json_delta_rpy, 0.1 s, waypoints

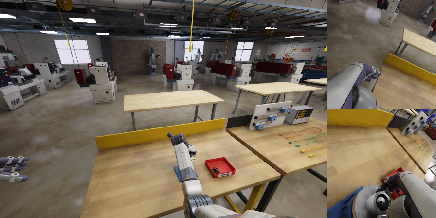R 563 -556 1005, 0 0 -100, 4 -100 0, 32, tips 7 22 123, 25 70 125, 6 69 124, -10 43 56, -22 42 51. L 611 144 1314, 9 -81 -58, -97 -20 14, 96, tips 15 12 123, 21 -106 124, 4 -106 125, -13 -107 122, -28 -104 102. Base. Camera 124 -53 1643, 75 -53 -40, -57 -82 0

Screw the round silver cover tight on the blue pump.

{"right": {"position": {"x": 1.9, "y": 0.0, "z": 0.2}, "rotation": {"roll": 0.0, "pitch": 0.1, "yaw": -3.9}, "grip": 0.19, "thumb": {"thumb_x": 19.9, "thumb_y": 37.0, "thumb_z": -14.0}, "index": {"index_x": -4.0, "index_y": -18.1, "index_z": -6.0}, "middle": {"middle_x": -0.2, "middle_y": -15.3, "middle_z": -6.2}, "ring": {"ring_x": -0.2, "ring_y": 0.7, "ring_z": 0.3}, "little": {"little_x": 0.7, "little_y": -0.7, "little_z": 0.6}}, "left": {"position": {"x": 1.1, "y": -0.3, "z": -1.4}}, "base": {"forward": 0.0, "left": 0.1, "turn_left": 0.0}}
